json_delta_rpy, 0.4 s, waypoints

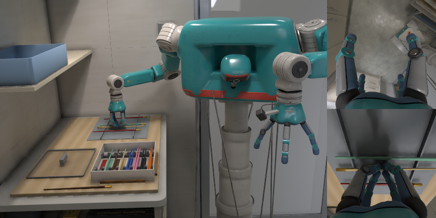R -30 -578 820, 1 0 -100, 43 90 0, 8, tips 0 -10 124, 10 0 125, 0 11 124, -12 0 124. L 503 205 1011, 0 0 -100, 0 -100 0, 126, tips 0 73 123, 73 0 123, 0 -73 123, -73 0 123. Base. Camera 1394 208 1387, -89 -34 -29, -35 94 -4

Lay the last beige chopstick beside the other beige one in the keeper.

{"right": {"position": {"x": 11.0, "y": 6.8, "z": 20.6}, "rotation": {"roll": 0.1, "pitch": 0.0, "yaw": 2.5}, "grip": 0.00, "thumb": {"thumb_x": 0.0, "thumb_y": 7.4, "thumb_z": -4.5}, "index": {"index_x": -9.7, "index_y": 0.0, "index_z": -7.1}, "middle": {"middle_x": 0.0, "middle_y": -9.3, "middle_z": -5.6}, "ring": {"ring_x": 10.2, "ring_y": 0.0, "ring_z": -5.6}}, "left": {"position": {"x": 0.0, "y": -0.2, "z": -0.1}}, "base": {"forward": 0.0, "left": -0.1, "turn_left": 0.0}}
